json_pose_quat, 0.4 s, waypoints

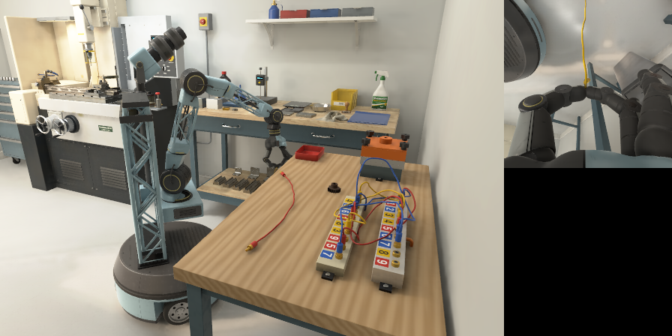R 604 -66 709, 3 -18 -98, 98 -17 6, 0, tips 0 -14 158, 30 95 177, 0 4 162, -30 95 177. Base. Camera -103 -1674 1350, 31 89 -35, 94 -33 0
{"arm": {"position": [0.604, -0.066, 0.709], "rotation": [0.081, 0.765, 0.637, -0.047], "gripper": 0.000, "thumb": [0.000, -0.014, 0.158], "index": [0.030, 0.095, 0.177], "middle": [0.000, 0.004, 0.162], "ring": [-0.030, 0.095, 0.177]}, "base": [0.000, 0.000, 0.000]}

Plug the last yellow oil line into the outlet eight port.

{"arm": {"position": [0.605, -0.067, 0.781], "rotation": [0.074, 0.780, 0.619, -0.052], "thumb": [0.000, -0.003, 0.151], "index": [0.030, 0.094, 0.176], "middle": [0.000, -0.016, 0.147]}}
